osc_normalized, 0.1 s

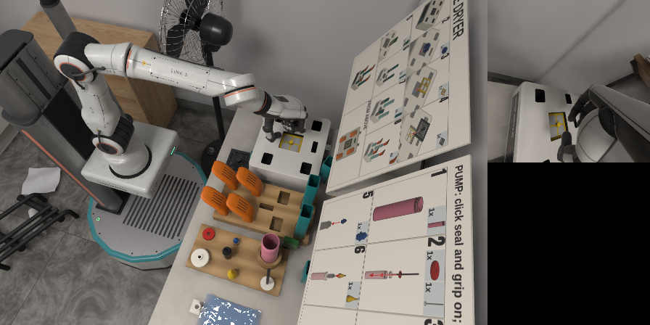R 642 137 96, 19 -16 -97, 66 75 0, 13, tips 24 41 155, 25 89 156, 10 61 101, -14 58 88, -30 55 81. Base. Camera 731 -470 979, -19 46 -87, 95 30 -4

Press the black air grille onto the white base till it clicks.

[-0.109, -0.052, -0.008, -0.026, -0.048, 0.072, 0.85, 0.000, 0.000, 0.000, 0.000, 0.000, 0.000, 0.002, 0.004, 0.006, 0.000, 0.000, 0.010, -0.002, 0.002, 0.007, 0.000, 0.000, 0.000]
